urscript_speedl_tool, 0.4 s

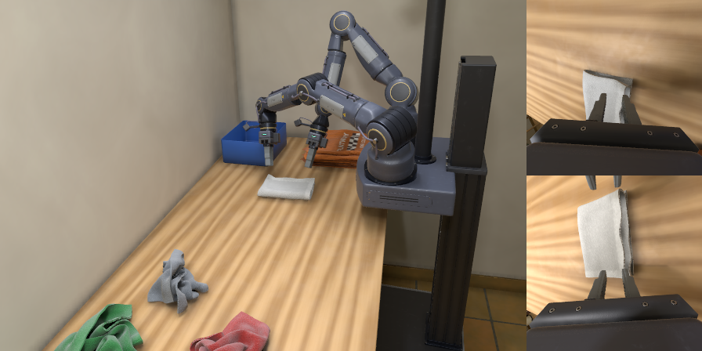R 137 721 1661, -31 89 -33, 25 41 88, 28. L -15 722 1702, -1 91 -42, 25 41 88, 28. Base. Camera 809, -2 41 91, 100 5 0

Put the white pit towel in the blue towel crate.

speedl(in_tool([0.004, -0.006, -0.020, -0.14, -0.07, -0.20]), a=5) # right
rq_move(184) # right
speedl(in_tool([0.001, -0.057, -0.008, -0.28, 0.08, 0.00]), a=5) # left
rq_move(183) # left
set_base([0.000, 0.000, 0.000])
